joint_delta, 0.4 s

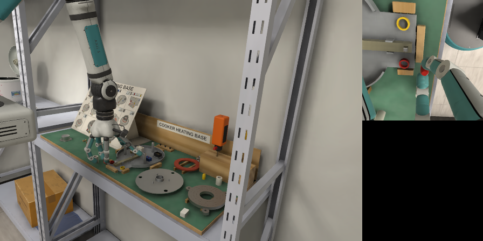R joints 1 31 133 0 16 -130, 425 -6 59, 0 0 -100, -63 77 0, 103, tips 0 -124 123, 11 -4 150, 24 33 147, -8 10 150, -111 -36 130. Torso joints 839. Base. Camera -56 -703 451, 77 58 -28, 62 -78 6

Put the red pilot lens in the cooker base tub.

R494483466499552854485t500500500i493504496m500501500r506494496l500500500 B500500500
